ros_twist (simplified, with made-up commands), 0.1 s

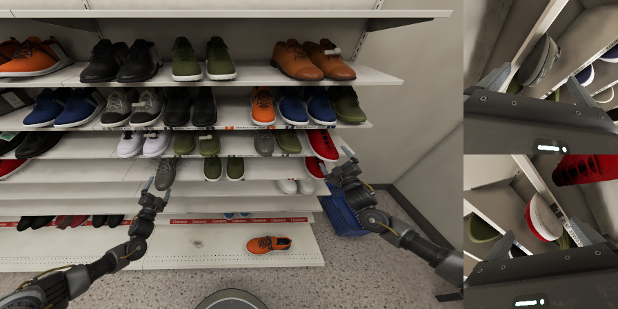R 651 -462 889, 100 3 5, 3 43 -90, 110. L 612 360 733, 99 -7 8, -5 43 90, 110. Base. Head 0 42. Camera 134 0 1374, 74 0 -67, 0 -100 0

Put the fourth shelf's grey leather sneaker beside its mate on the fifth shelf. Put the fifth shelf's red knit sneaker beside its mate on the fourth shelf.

right_twist: {linear: {x: 0.062, y: 0.000, z: -0.004}, angular: {x: -0.94, y: -0.18, z: -0.03}}
right_gripper: {position: 0.095}
left_twist: {linear: {x: 0.063, y: 0.002, z: -0.007}, angular: {x: 0.97, y: -0.22, z: -0.02}}
left_gripper: {position: 0.095}
cmd_vel: {linear: {x: 0.000, y: 0.000}, angular: {z: 0.00}}
head: {pan: 0.00, tilt: 0.00}
